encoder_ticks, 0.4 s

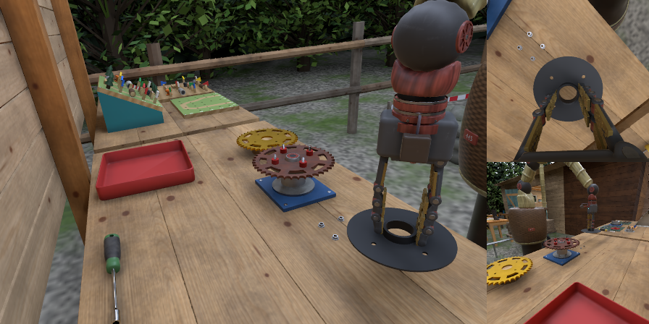R joints -41 36 32 72 0 39 -31, 527 435 116, 1 0 -100, -95 31 -1, 47. Torso joints 393. Base. Camera 711 878 435, 12 -90 -41, -99 -9 -8
1580,2461,2412,2865,2044,2496,1699,47,393,0,0,2048

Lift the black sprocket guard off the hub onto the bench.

1580,2531,2431,2830,2047,2437,1697,38,393,0,0,2048
